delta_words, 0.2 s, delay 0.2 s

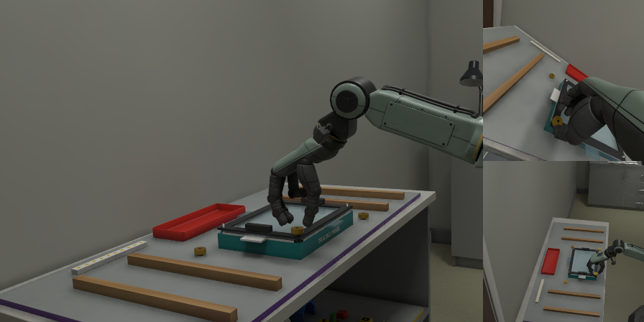R 92 273 1042, -1 100 -1, -77 0 64, 32, tips 20 31 149, 30 82 150, 8 82 150, -13 48 80. Base. Camera 370, -1 15 99, 100 6 0

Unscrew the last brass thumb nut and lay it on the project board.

R down 2 cw 31 tipright 1 open 1t499500500i500500500m500500500r500500500 B500500500
